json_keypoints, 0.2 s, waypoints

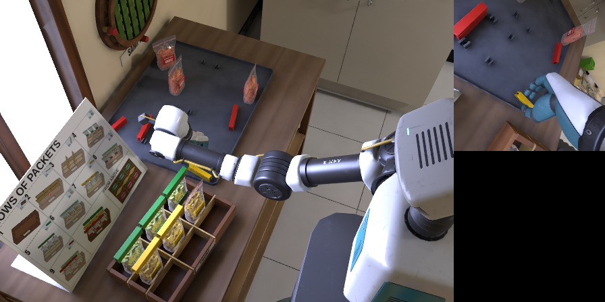R 549 -300 848, -12 34 -93, -14 -93 -33, 21, tips 16 31 123, 23 67 125, 6 66 124, -10 40 65, -21 39 59. Base. Camera 191 435 2044, 18 -55 -82, -95 -32 0
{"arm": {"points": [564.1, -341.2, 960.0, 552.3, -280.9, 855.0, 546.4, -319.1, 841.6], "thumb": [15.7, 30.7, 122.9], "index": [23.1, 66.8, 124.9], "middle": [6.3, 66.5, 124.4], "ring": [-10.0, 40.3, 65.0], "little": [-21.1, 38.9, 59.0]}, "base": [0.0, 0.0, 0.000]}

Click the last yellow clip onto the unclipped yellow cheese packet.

{"arm": {"points": [564.6, -341.1, 943.1, 552.7, -283.5, 837.1, 547.6, -316.3, 825.6], "thumb": [15.7, 36.7, 121.9], "index": [23.1, 62.8, 123.9], "middle": [6.3, 62.5, 123.4], "ring": [-10.0, 40.3, 63.0], "little": [-21.1, 39.9, 57.0]}, "base": [0.1, 0.0, 0.000]}
